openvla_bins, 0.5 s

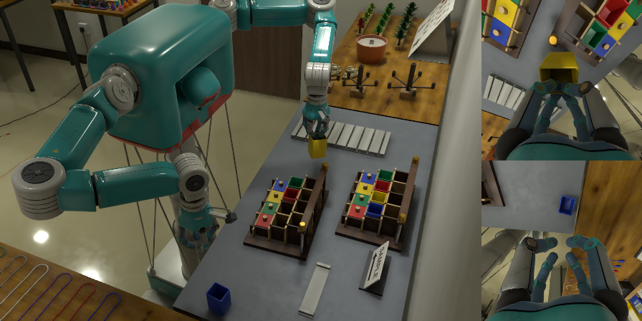R -99 196 1070, 4 79 61, -90 30 -33, 22, tips 0 -18 123, 18 0 123, 0 18 123, -18 0 123. L 238 -83 1419, 6 78 62, -57 54 -62, 1, tips 0 6 121, 7 0 122, 0 -8 122, -7 0 122. Base. Camera 1045, -5 -78 -62

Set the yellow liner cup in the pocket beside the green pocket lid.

128 128 128 128 128 128 44 128 128 128 128 128 128 128 128 128 128 128 128 73 183 76 123 47 54 0 128 128 128 128 128 128 128 128 128 128 128 128 128 128 128
